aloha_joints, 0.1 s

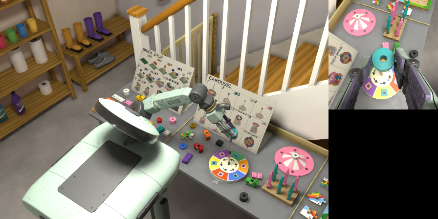R joints -48 97 49 120 65 80 -7, 594 -205 286, 17 -62 -76, -97 -26 0, 38. Torso joints 571. Base. Camera -459 -635 1448, 59 45 -67, 56 -82 -6
[-0.832, 1.697, 0.858, 2.087, 1.140, 1.401, -0.121, 0.32, 0.571, 0.000, 0.000, 0.000]

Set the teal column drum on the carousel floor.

[-0.857, 1.662, 0.877, 2.109, 1.153, 1.399, -0.099, 0.27, 0.571, 0.000, 0.000, 0.000]
